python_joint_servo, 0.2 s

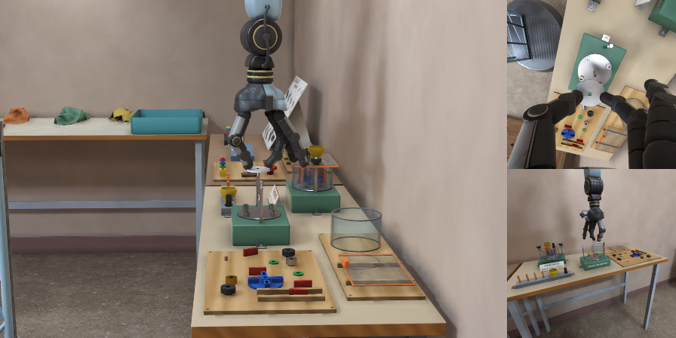R joints 13 64 -1 119 -9 -3 -6, 524 -117 178, -1 0 -100, 100 3 -1, 29, tips 0 -27 176, 30 99 175, 0 25 178, -30 99 175. Torso joints 909. Camera 5 -1648 484, 31 93 -20, 95 -31 0
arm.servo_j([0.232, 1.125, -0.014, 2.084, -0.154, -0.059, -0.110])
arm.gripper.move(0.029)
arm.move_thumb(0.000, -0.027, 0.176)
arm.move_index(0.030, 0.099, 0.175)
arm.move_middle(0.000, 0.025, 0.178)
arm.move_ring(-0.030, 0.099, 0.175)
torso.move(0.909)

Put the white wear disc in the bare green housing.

arm.servo_j([0.208, 1.214, -0.008, 2.021, -0.089, -0.093, -0.050])
arm.gripper.move(0.015)
arm.move_thumb(0.000, -0.019, 0.173)
arm.move_middle(0.000, 0.013, 0.175)
